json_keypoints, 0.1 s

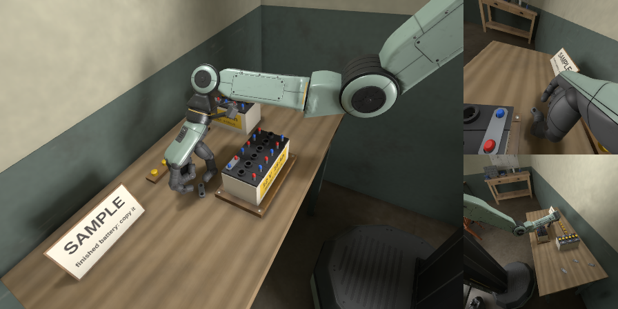R 605 289 30, -27 12 -95, 39 92 0, 15, tips 22 32 129, 23 80 131, 8 53 89, -13 48 80. Base. Camera 279 571 539, 42 -58 -70, -85 -52 -9
{"arm": {"points": [637.9, 274.6, 144.4, 598.2, 272.4, 29.8, 611.8, 304.6, 29.8], "thumb": [22.0, 32.2, 128.8], "index": [23.1, 80.0, 130.8], "middle": [8.0, 52.5, 89.3], "ring": [-13.2, 48.3, 79.5]}, "base": [0.0, 0.0, 0.000]}

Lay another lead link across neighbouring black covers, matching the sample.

{"arm": {"points": [638.6, 275.6, 140.3, 599.0, 273.2, 25.7, 612.6, 305.3, 25.6], "thumb": [22.0, 32.1, 128.8], "middle": [8.0, 52.8, 89.1], "ring": [-13.2, 48.2, 79.0]}}
